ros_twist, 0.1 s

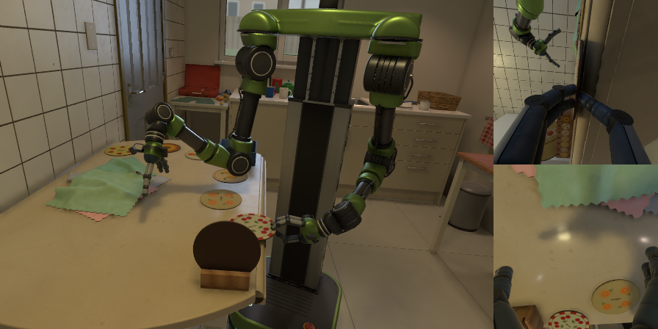R 384 -439 880, 0 0 -100, -94 -34 0, 126, tips 0 -97 131, 12 98 132, -12 97 132. L 298 -21 783, 35 -94 0, 0 0 -100, 0, tips 0 9 144, 12 -6 146, -12 -6 146. Base. Camera 1146 203 1342, -86 -35 -36, -40 92 6

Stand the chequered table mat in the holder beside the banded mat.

right_twist: {linear: {x: -0.003, y: -0.201, z: -0.001}, angular: {x: 0.02, y: 0.00, z: -0.16}}
right_gripper: {position: 0.126}
right_thumb: {thumb_x: 0.000, thumb_y: 0.000, thumb_z: 0.000}
right_index: {index_x: 0.000, index_y: 0.000, index_z: 0.000}
right_middle: {middle_x: 0.000, middle_y: 0.000, middle_z: 0.000}
left_twist: {linear: {x: 0.001, y: -0.003, z: 0.094}, angular: {x: 0.12, y: -0.09, z: -0.06}}
left_gripper: {position: 0.000}
left_thumb: {thumb_x: 0.000, thumb_y: 0.000, thumb_z: 0.000}
left_index: {index_x: 0.000, index_y: 0.000, index_z: 0.000}
left_middle: {middle_x: 0.000, middle_y: 0.000, middle_z: 0.000}
cmd_vel: {linear: {x: 0.000, y: 0.000}, angular: {z: 0.00}}
